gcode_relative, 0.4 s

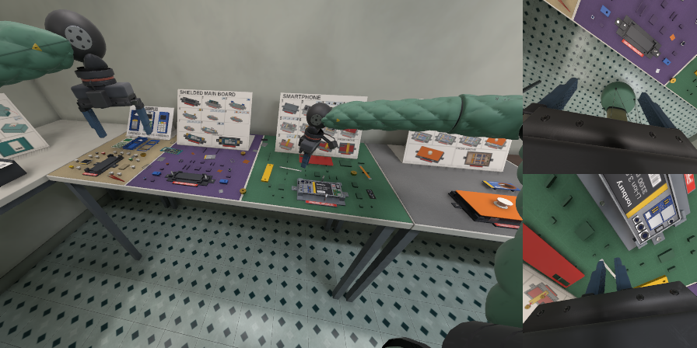R 721 -306 64, 6 6 -100, -73 68 0, 17. L 670 285 278, 0 0 -100, 0 -100 0, 110. Base. Camera 147 -15 487, 78 -14 -62, -17 -98 0

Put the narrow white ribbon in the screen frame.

T1 G91 G1 X36.8 Y27.5 Z-19.7 A1.2 B-0.9 C19.4 S17.3
